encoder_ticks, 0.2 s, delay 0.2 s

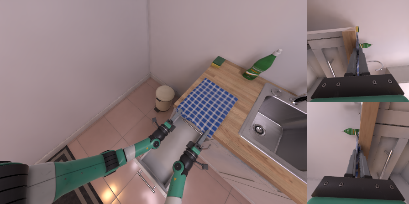R joints -19 10 66 -128 -25 40, 532 -100 908, 100 0 3, 3 0 -100, 8. L joints -21 12 64 -126 -27 38, 535 86 911, 100 0 4, -4 0 100, 5. Torso joints 286. Base. Camera 246 43 1503, 33 31 -89, 68 -73 0
1830,2164,2796,589,1764,2506,8,1805,2180,2779,616,1745,2484,5,286,0,0,2048

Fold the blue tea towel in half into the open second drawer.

1832,2154,2843,656,1788,2431,7,1806,2169,2822,671,1763,2423,0,286,0,0,2048
